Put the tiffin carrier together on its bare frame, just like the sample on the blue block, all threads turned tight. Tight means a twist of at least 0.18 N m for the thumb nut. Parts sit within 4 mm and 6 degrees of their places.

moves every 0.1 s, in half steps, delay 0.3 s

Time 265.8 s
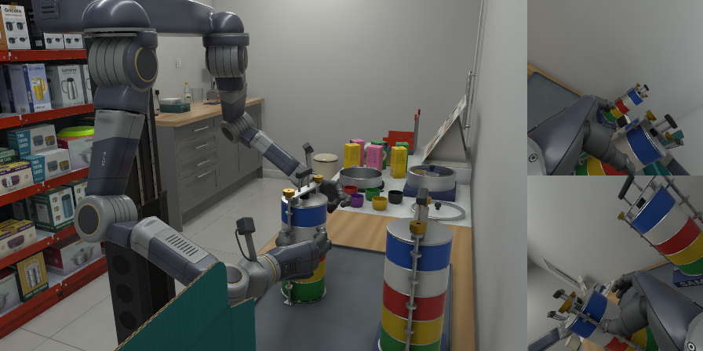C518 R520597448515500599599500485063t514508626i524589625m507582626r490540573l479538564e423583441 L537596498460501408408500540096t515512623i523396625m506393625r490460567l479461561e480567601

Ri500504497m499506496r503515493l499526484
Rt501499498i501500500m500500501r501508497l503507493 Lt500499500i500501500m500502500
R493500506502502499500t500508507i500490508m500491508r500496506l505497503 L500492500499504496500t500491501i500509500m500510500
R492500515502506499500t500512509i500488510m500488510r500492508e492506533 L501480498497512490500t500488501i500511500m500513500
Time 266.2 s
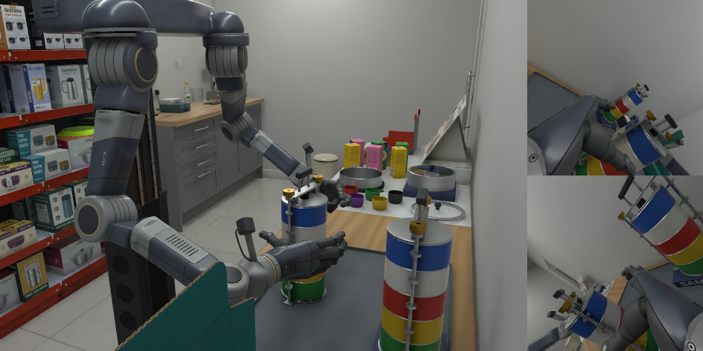C518 R520597448515500599599500485096t514465609i521628608m504628610r487621610l467616593e423583441 L537596498460501408408500540096t515512623i523396625m506393625r490460566l479461560e480567601

R496490518499510496500t500511509m500492506r500495504l502495505e475498509 L505474496496514485500t500486501m500513500
R501482518498510492500t500504503m500495504r500496502l500496504e441468427 L505472496497514482500i500510499m500513500
R494498522500510500500t500498499i500498501m500498501r500498501e428440372 L505466495497518480500i500513500m500512500
R492512539502512506500t500498498m500498501e448454417 L511438489492534463500i500513500m500512500e561504479
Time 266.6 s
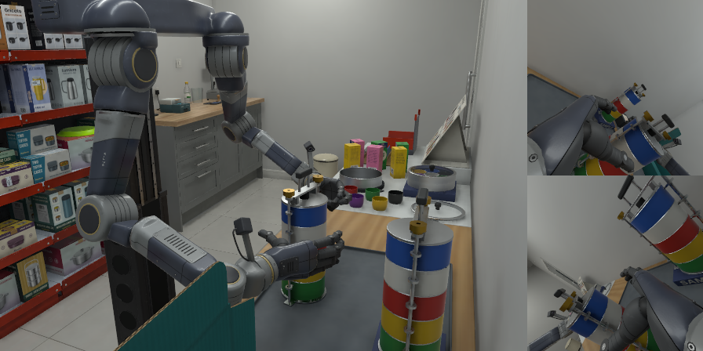C518 R520597449517500598598500483096t515470612i521622614m504623615r488622612l471618591e422583444 L537594498456501410410504544088t515506624i523405626m506402625r490460566l479461560e482567602

R501508556501512504500t500500499e475480476 L520410482489550445500t500498498i500513500m500512500e592502465
R509502558t500503502e494494491 L519402480489556439500t500491499i500511500m500512500e609494452
R511500549501502502500t500502501i500498501m500499501e504496491 L515404479489556439500t500488500i500505500m500506500e621472450
R507500542i500500501m500500501e505500496 L502416470489558439500t500487500i500504500m500504500e629446455
